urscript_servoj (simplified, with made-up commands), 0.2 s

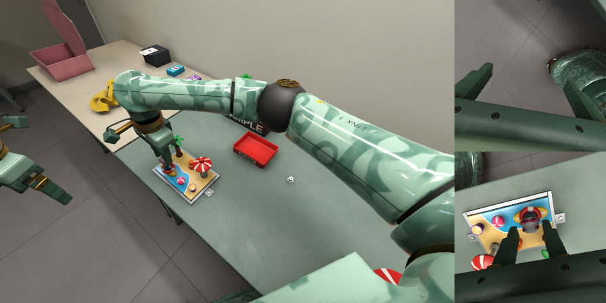R joints 92 1 -85 67 115 -110 -18, 546 38 86, 0 1 -100, 87 50 1, 37. L joints 101 59 -90 107 125 -110 50, 492 297 133, -1 0 -100, -55 -84 1, 110. Torso joints 246. Base. Head -20 50. Camera 179 -26 495, 60 -22 -77, -34 -94 0
right: servoj([1.6104, 0.0102, -1.4774, 1.1719, 2.0049, -1.9218, -0.3189])
right: rq_move(170)
left: servoj([1.7683, 1.0248, -1.5672, 1.8697, 2.1900, -1.9120, 0.8794])
left: rq_move(0)
set_torso([0.246])
set_base([0.000, 0.000, 0.0000])
set_head([-0.3494, 0.8739])

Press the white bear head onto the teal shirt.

right: servoj([1.6643, 0.1060, -1.4660, 1.2813, 2.0881, -1.9758, -0.2776])
right: rq_move(77)
left: servoj([1.7683, 1.0239, -1.5675, 1.8698, 2.1899, -1.9121, 0.8806])
set_base([0.000, 0.000, 0.0003])
